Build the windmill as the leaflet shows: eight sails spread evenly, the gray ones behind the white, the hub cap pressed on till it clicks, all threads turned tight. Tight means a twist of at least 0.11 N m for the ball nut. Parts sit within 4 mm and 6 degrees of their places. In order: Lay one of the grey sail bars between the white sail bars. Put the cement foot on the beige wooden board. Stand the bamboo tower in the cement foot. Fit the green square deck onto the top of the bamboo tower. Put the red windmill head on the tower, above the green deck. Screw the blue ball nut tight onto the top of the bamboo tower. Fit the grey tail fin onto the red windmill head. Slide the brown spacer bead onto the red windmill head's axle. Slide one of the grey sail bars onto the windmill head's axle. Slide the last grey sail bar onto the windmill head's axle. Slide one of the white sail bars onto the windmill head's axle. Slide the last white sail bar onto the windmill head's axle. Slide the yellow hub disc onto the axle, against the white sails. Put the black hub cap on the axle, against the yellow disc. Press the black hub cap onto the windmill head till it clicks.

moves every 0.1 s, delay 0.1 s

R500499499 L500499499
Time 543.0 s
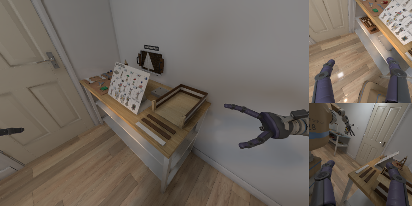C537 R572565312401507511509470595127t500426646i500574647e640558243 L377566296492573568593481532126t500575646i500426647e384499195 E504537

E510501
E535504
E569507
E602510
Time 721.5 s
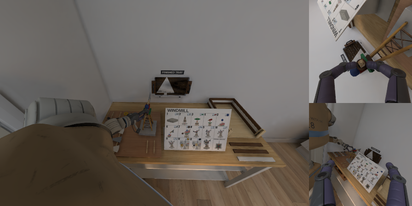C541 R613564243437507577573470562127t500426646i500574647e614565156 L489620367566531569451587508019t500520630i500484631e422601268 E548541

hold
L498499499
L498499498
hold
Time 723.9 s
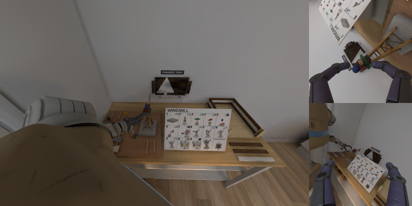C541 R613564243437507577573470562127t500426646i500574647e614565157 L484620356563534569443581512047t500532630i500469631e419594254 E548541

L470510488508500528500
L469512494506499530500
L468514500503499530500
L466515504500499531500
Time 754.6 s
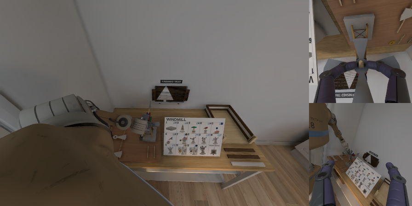C541 R613564243437507577573470562127t500426646i500574647e614565156 L488645363508577563401499514020t500520630i500484631e418579330 E548541

Lt500508501i500490500
Lt500505500i500492500
hold
hold
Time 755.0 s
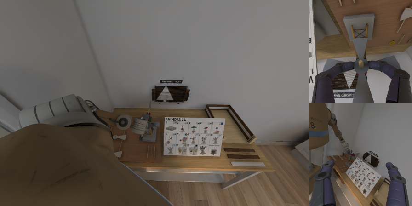C541 R613564243437507577573470562127t500426646i500574647e614565156 L488645363508577563401499514035t500527630i500476631e418579330 E548541

hold
Lt500499500
Lt500498500
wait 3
L498496489t500507500i500493499
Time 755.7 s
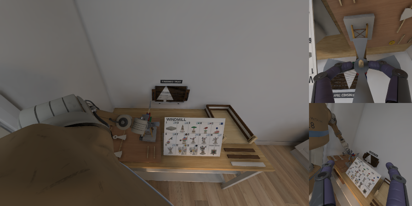C541 R613564243437507577573470562127t500426646i500574647e614565156 L488645363508577563401499514034t500525630i500475631e418579330 E548541

L497494479
L495494474498502503500
L493499474495505506500e494511486
L485511475490509512500i500499500e486526466
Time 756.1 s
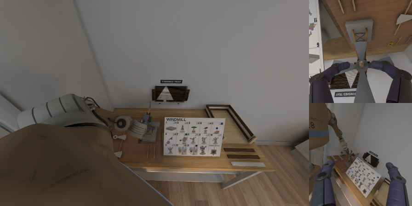C541 R613564243437507577573470562127t500426646i500574647e613565156 L486643354507580560402496517047t500532630i500468630e418578331 E548541

L477523479488512516500e484536446
L465534482486512519500e485540429
L455538486486511519500e492535423
L448537488486509518500e500528424
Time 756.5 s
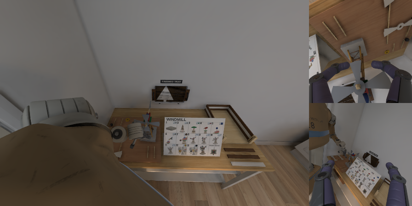C541 R613564243437507577573470562127t500426646i500574647e614565156 L474656346495590543409478536048t500532630i500468630e412593304 E548541

L445535489486508518500e508521432
L442531489484507517500e517516443
L439526489482506516500e522513458
L439522488480505514500
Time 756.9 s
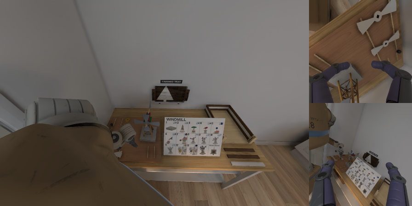C541 R613564243437507577573470562127t500426646i500574647e614565157 L449669341476595523421468551048t500532630i500468630e419601277 E548541

L441519489478505514500
L444516489475504513500
L450513492473503511500
L460512494472502509500
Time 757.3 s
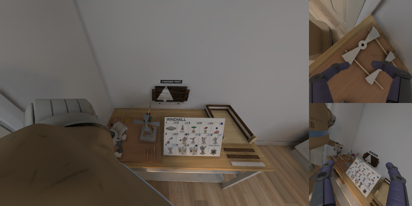C541 R613564243437507577573470562127t500426646i500574647e614565157 L426677335461592492429476566048t500532630i500468630e428605278 E548541

L471512497472501507500
L481511499474500505500
L489510501478500503500
L496512501487500502500
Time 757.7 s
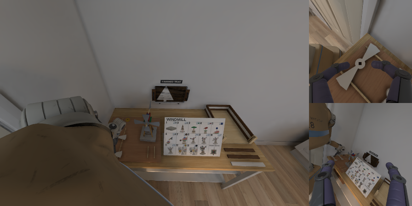C541 R613564243437507577573470562127t500426646i500574647e614565156 L417682333454579460431497572048t500532630i500468630e434606296 E548541

L499514500494500501500
L499510499
hold
hold
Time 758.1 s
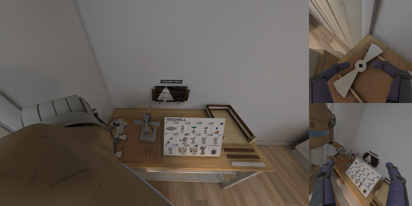C541 R613564243437507577573470562127t500426646i500574647e614565156 L417686333454576455431501572048t500532630i500468630e436605302 E548541

hold
L500499500
hold
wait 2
L498506499t500496500i500505500
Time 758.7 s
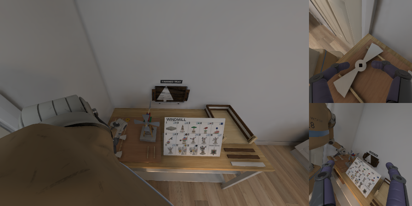C541 R613564243437507577573470562127t500426646i500574647e614565156 L417686333454577456431500572048t500532630i500468630e436606302 E548541

L498513498
L498517499
L499518499t500494500i500505500
L499516499i500505500
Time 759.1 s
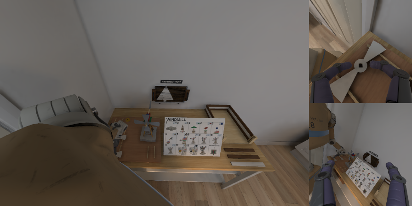C541 R613564243437507577573470562127t500426646i500574647e614565156 L417692333454576455431501572038t500528630i500473630e438605307 E548541

L499512500i500505500
L499507500t500498500i500505500
Lt500498500i500505500
Lt500497500i500505500
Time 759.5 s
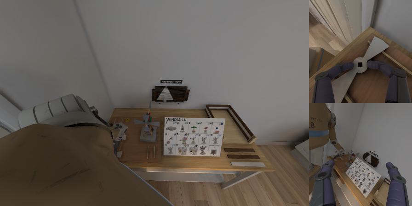C541 R613564243437507577573470562127t500426646i500574647e614565156 L416696333454577455431500572027t500523630i500479630e440604310 E548541

Lt500497500i500505500
Lt500496500i500505500
Li500505500
Lt500501500i500501500
Lt500498498i500505497
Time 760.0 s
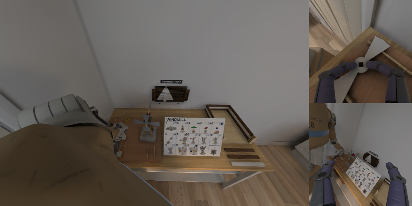C541 R613564243437507577573470562127t500426646i500574647e614565156 L416696333454577456431500572020t500521630i500484630e440604310 E548541

hold
Lt500496498i500505498
L500497500i500506498
L500489500t500495498i500507497
L499479499t500494498i500508497
L499472498502500500500i500509496
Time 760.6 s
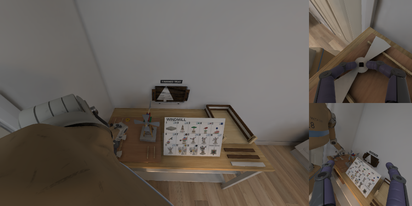C541 R613564243437507577573470562127t500426646i500574647e614565156 L417693333454577456431500573019t500520630i500484630e437605306 E548541

L500471498504499501500t500493497i500510495
L505477498511497503500i500512494
L512484499519495504500t500492496
L524488500526495503500t500491496i500513493
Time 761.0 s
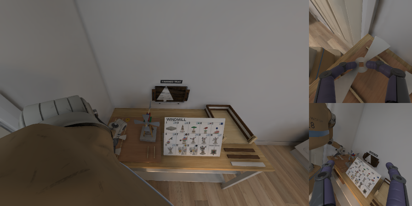C541 R613564243437507577573470562127t500426646i500574647e614565156 L418683333453580464430490570019t500520630i500484631e432606293 E548541

L537489501529495502500i500514493
L550490502529496500500t500490495i500515492
L559490503529497498500
L563488503527498496500t500489494i500516491
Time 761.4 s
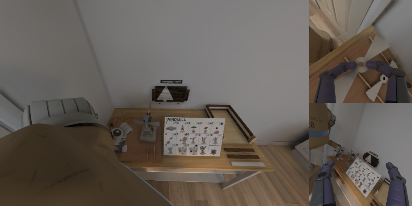C541 R613564243437507577573470562127t500426646i500574647e614565157 L435679335452588496426462556019t500520631i500484631e424604287 E548541

L563485503525499493500
L563480503525499490500t500488494i500518490
L560476503525500488500e509486562
L554470504524501485500t500487493i500519489e515481564
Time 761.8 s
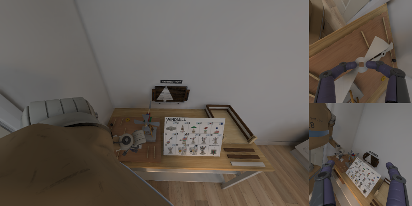C541 R613564243437507577573470562127t500426646i500574647e614565157 L459673336459588525422452540019t500520631i500484631e422600301 E548541

L545466506523501482500
L535463507521500480500
L525461508520499478500
L515463510519499477500
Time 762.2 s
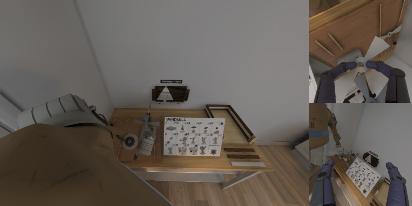C541 R613564243437507577573470562127t500426646i500574647e613565156 L481658339483581557410463525019t500520631i500484631e431587331 E548541

L507467513518498476500
L502476515515497477500
L500484516513497479500
L500491517509497485500
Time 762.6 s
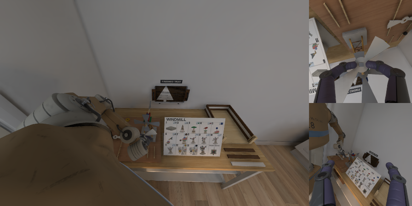C541 R613564243437507577573470562127t500426646i500574647e614565156 L485646344506567574402490517019t500520631i500484631e438577342 E548541

L500496517505498492500
L501499517503499496500t500490495i500515492
L501499517501499499500t500494496i500510495
L500499511
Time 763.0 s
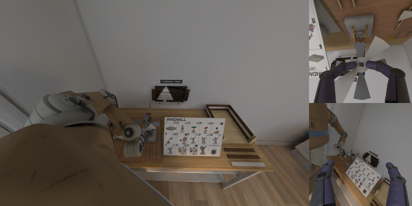C541 R613564243437507577573470562127t500426646i500574647e613565156 L486644351512560579401500515019t500520631i500484631e440574344 E548541

hold
hold
hold
hold
hold
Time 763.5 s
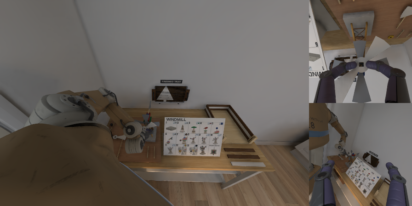C541 R613564243437507577573470562127t500426646i500574647e613565156 L486644353511560579401500514019t500520631i500484631e440573345 E548541

hold
L501498501499501500500
L503497503498501499500
L503497506
L501498508499500500500
L500498509
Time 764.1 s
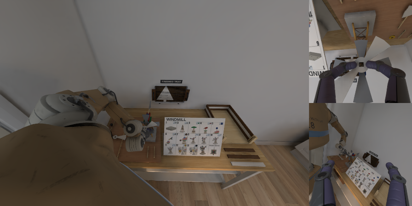C541 R613564243437507577573470562127t500426646i500574647e613565156 L487644355512562578401501515019t500520631i500484631e439572346 E548541

L500499509
L501499506
L501498503
L499498502
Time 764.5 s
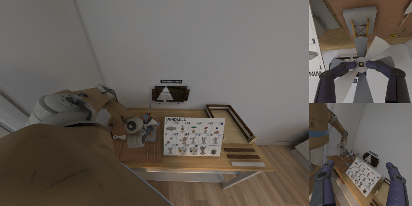C541 R613564243437507577573470562127t500426646i500574647e613565156 L488644358512562577401501515019t500520631i500484631e439570346 E548541

L497499502
L498500502
L500500503
L501499504
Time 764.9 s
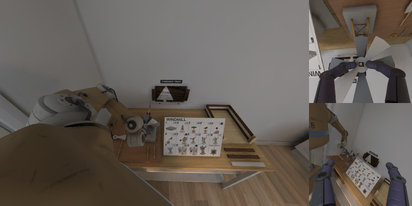C541 R613564243437507577573470562127t500426646i500574647e614565156 L488644359512562577401501515019t500520631i500484631e440570347 E548541

L500499506
L500499506
L500499504
L499499501
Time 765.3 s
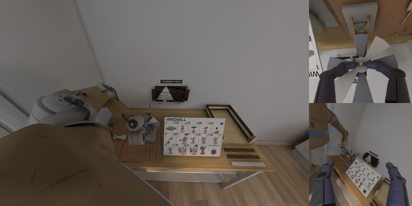C541 R613564243437507577573470562127t500426646i500574647e613565156 L488644362512562578401501515019t500520631i500484631e440569347 E548541

hold
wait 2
L499499499
L499499498
L499499497
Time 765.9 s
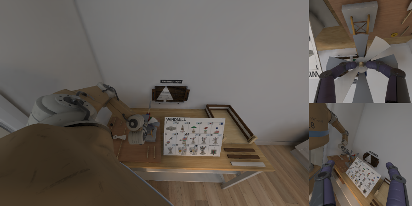C541 R613564243437507577573470562127t500426646i500574647e613565156 L488644362512562577401500515019t500520631i500484631e440569347 E548541

hold
L498499498
hold
hold
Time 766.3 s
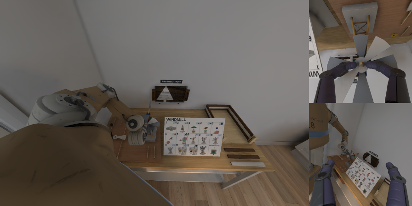C541 R613564243437507577573470562127t500426646i500574647e613565156 L488644361512562577401501515019t500520631i500484631e440569347 E548541

hold
Lt500497499i500505498
Lt500499500i500501500
Lt500502500i500498500
Lt500505500i500495500
Lt500508500i500490500
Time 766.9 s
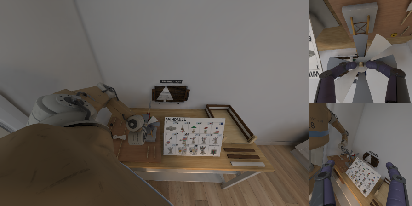C541 R613564243437507577573470562127t500426646i500574647e613565156 L488644361512562577401501515019t500520631i500484631e440569347 E548541

Lt500504500i500492500
Lt500501499
hold
Li500500499
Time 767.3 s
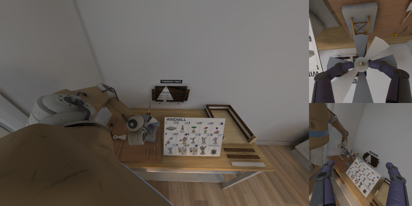C541 R613564243437507577573470562127t500426646i500574647e613565156 L488644361512562577401501515034t500526630i500475631e440569347 E548541

hold
hold
hold
hold
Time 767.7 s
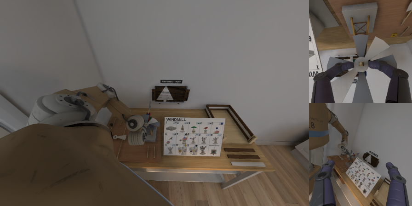C541 R613564243437507577573470562127t500426646i500574647e613565156 L488644361512562577401501515033t500526630i500476630e440569347 E548541

hold
hold
hold
hold
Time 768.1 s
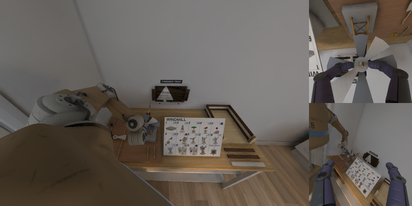C541 R613564243437507577573470562127t500426646i500574647e613565156 L488644361512562577401501515033t500526630i500476630e440569347 E548541

L498497489t500502500i500497500
L497496478499501500500
L496499470497501499500
L498506465493502499500
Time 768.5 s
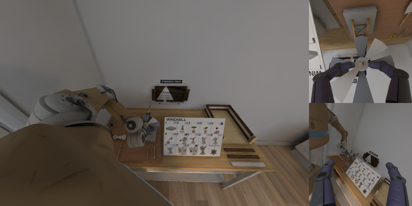C541 R613564243437507577573470562127t500426646i500574647e613565156 L487643355513563577401501516037t500527630i500473630e438572345 E548541

L500516457486503499500
L502523449479503498500
L502526444475502497500
L502525445475500497500
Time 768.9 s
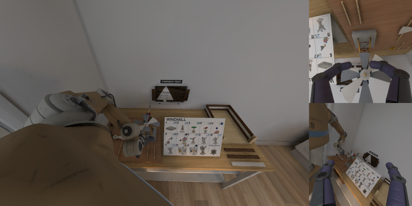C541 R613564243437507577573470562127t500426646i500574647e613565156 L488651336516578560402507518038t500528630i500473630e437576342 E548541

L501520457479498497500
L501512474485498498500
L501509482489498498500
L501508483490497498500e472513474
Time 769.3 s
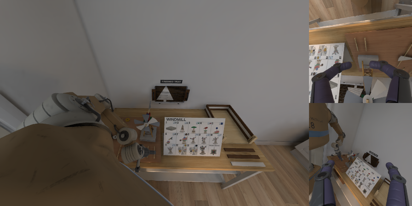C541 R613564243437507577573470562127t500426646i500574647e613565156 L489659320518591538402514513038t500528630i500473630e431580337 E548541

L504507482490497498500e463522459
L502507484490498498500e460527443
L501506490492497498500e469528433
L498507495493494499500e481528427
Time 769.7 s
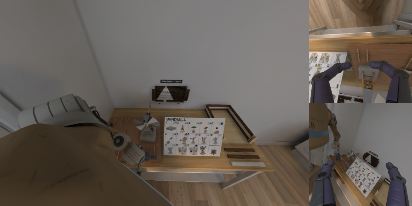C541 R613564243437507577573470562127t500426646i500574647e614565156 L491663312519595525402518507038t500528630i500473630e417591316 E548541

L497507497493493500500e496527429
L498507497493493500500e509524438
L499506496493493499500e518520448
L499509497490490499500e532522448
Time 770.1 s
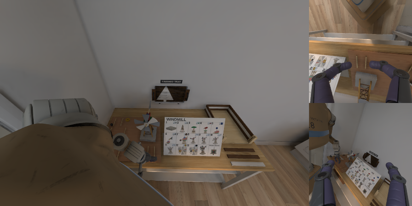C541 R613564243437507577573470562127t500426646i500574647e614565157 L490666310517597516402518496038t500528630i500473630e418601289 E548541

L497515499486484499500e548523457
L496519502483479499500e541517488
L496519509483476498500e519508520
L493517519485475498500e498498537
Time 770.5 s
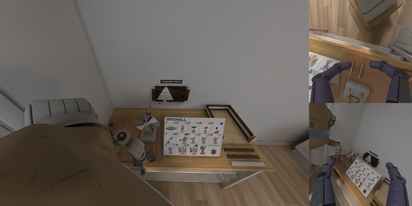C541 R613564243437507577573470562127t500426646i500574647e614565157 L489673309518598499407517468038t500528630i500473630e431607283 E548541

L489516525486474498500e488493540
L487514528488473497500e484489537
L485512531490473496500e482487532
L482510534491472495500e486489522
